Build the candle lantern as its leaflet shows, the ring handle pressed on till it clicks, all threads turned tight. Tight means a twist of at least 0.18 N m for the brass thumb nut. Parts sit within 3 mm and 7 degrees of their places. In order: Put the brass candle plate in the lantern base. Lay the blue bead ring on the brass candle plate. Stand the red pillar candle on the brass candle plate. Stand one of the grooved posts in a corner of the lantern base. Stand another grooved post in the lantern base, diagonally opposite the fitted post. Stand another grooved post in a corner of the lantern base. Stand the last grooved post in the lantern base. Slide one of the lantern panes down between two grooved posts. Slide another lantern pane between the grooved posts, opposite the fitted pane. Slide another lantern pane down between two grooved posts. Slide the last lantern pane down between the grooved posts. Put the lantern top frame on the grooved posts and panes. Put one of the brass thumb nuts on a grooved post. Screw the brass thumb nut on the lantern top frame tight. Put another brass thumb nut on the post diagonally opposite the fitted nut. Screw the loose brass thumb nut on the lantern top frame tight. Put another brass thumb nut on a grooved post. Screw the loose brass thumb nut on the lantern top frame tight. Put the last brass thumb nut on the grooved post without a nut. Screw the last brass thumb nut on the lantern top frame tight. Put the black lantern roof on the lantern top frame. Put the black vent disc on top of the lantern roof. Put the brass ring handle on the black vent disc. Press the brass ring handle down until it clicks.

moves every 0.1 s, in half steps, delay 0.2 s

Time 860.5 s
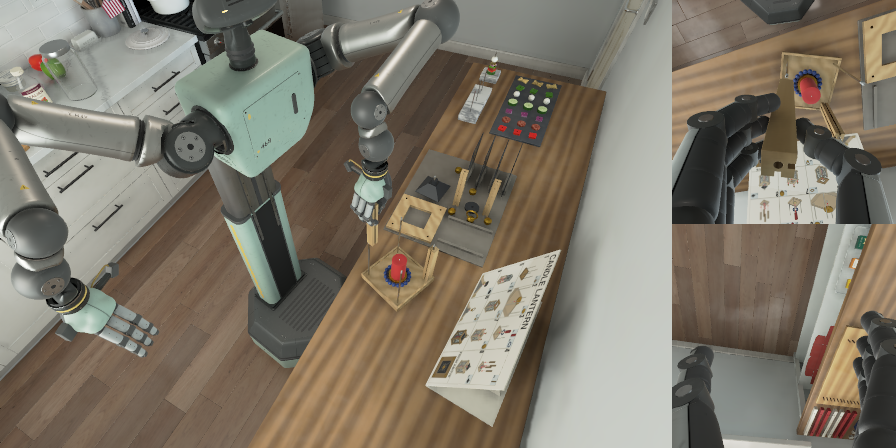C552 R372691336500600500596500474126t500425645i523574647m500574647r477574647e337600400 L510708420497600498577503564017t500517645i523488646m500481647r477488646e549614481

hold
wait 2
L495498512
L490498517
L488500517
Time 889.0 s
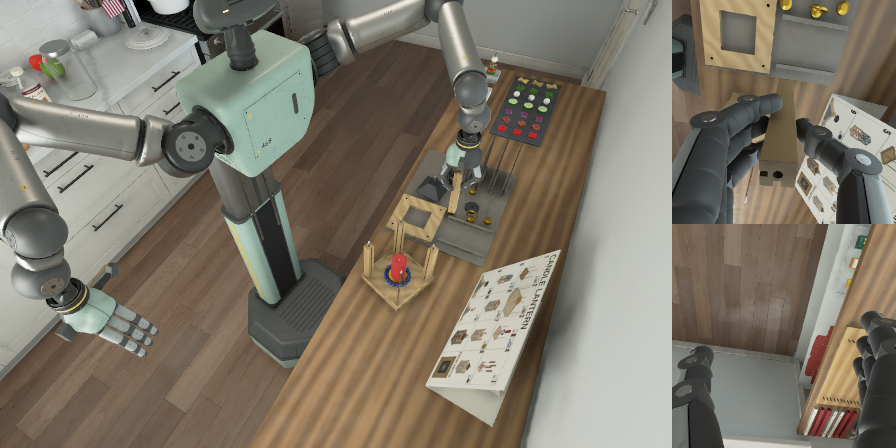C552 R372691336500600500596500474126t500425645i523574647m500574647r477574647e337600400 L571718450501600501588499452018t500517644i523489645m500482647r477488645e560621518

L442480444500568502500
L442482444500568502500
L442484444500568500500
L444486444500566500500e473476435
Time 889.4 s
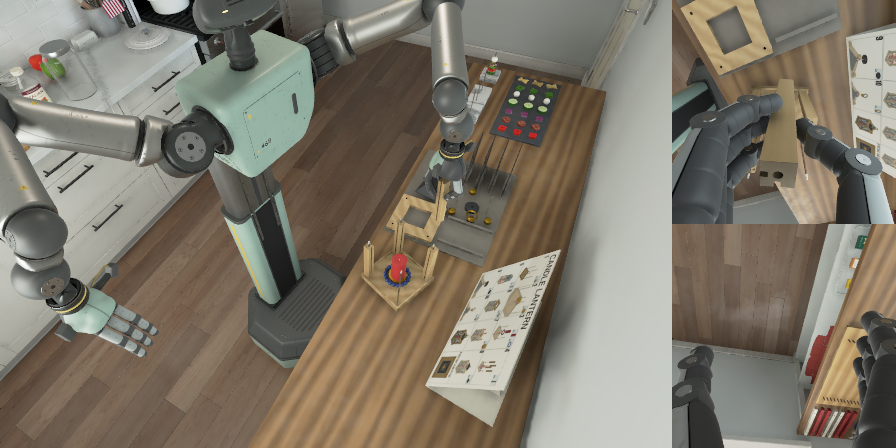C552 R372691335500600500596500474126t500425645i523574647m500574647r477574647e337600400 L557713436501600501547500412018t500517644i523489645m500482647r477488645e556615503

L444486440500568500500
L446488440502568500500
L446488440502568500500
L446488440500568500500
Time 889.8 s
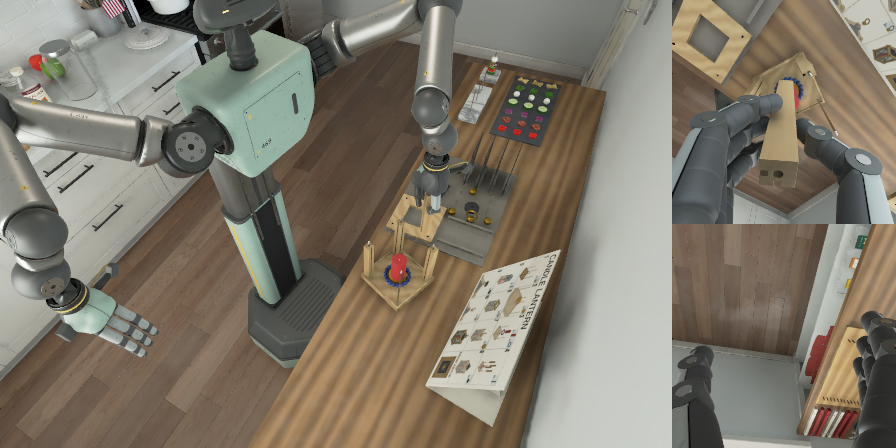C552 R372691335500600500596500474126t500425645i523574647m500574647r477574647e337600400 L546711424502600501505501400018t500517644i523489645m500482647r477488645e552611493

L448490438500568500500
L450492440502564502500
L455494447502558500500
L461496454500552500500
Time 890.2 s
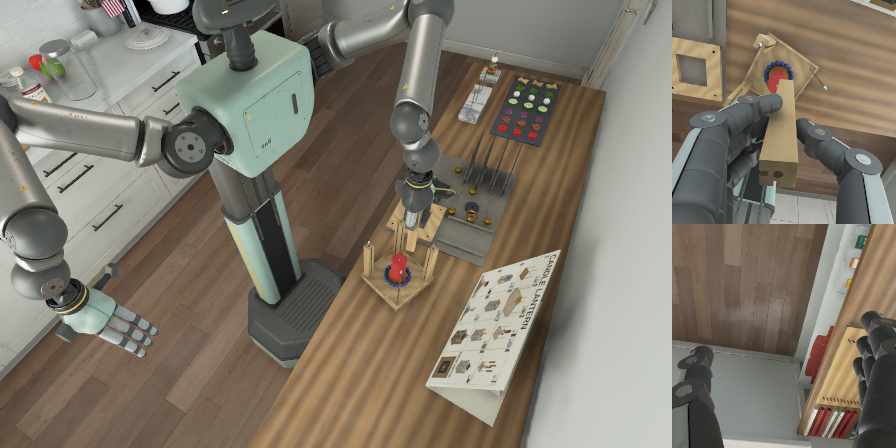C552 R372691335500600500596500474126t500425645i523574647m500574647r477574647e337600400 L535709410502600501455502411018t500517644i523489645m500482647r477488645e543608479

L471496467500538500500
L482496480500524500500
L493496493498512502500
hold
